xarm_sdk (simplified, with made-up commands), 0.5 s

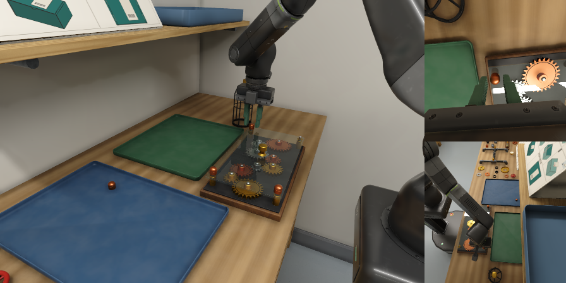R 502 -333 78, 0 0 -100, -100 0 0, 28. Camera 263 483 428, 38 -81 -45, -90 -44 4
arm.set_servo_cartesian([502.0, -333.0, 77.6, -179.9, -0.1, -90.2])
arm.set_gripper_position(214)

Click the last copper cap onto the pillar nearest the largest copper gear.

arm.set_servo_cartesian([519.1, -299.4, 102.4, -179.9, -0.6, -88.7])
